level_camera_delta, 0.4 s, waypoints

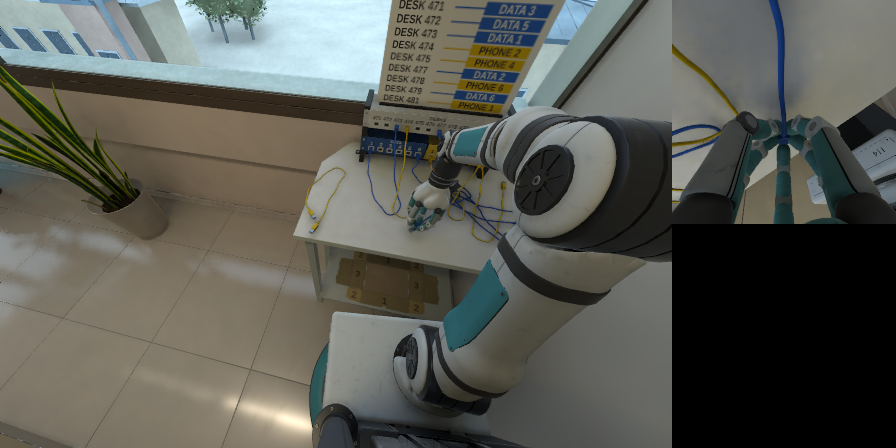R 261 575 414, -13 97 -22, -40 -26 -88, 17, tips 0 -15 144, 13 -4 146, 7 10 147, -14 18 145, -12 -5 146. Base. Camera 616, 0 81 59, 100 0 0

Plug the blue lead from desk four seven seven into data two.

R500490500500500500486t500512493i477507484m486481484r512485489l522507484
